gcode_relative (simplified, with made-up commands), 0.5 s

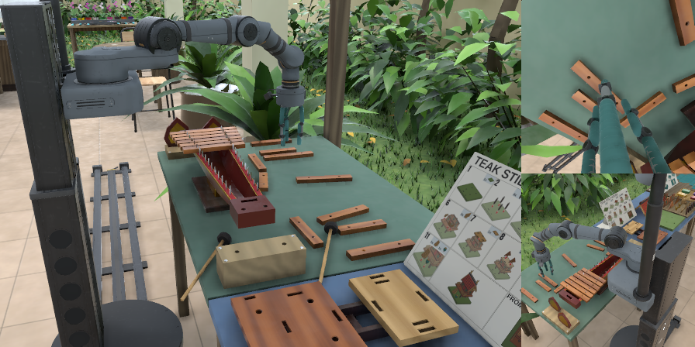R 683 191 72, 0 -1 -100, -4 -100 1, 56. Base. Camera 82 -1354 614, 28 88 -38, 95 -30 0

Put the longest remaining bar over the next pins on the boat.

G91 G1 X1.0 Y0.9 Z-46.5 A0.0 B0.1 C0.5 S55.9
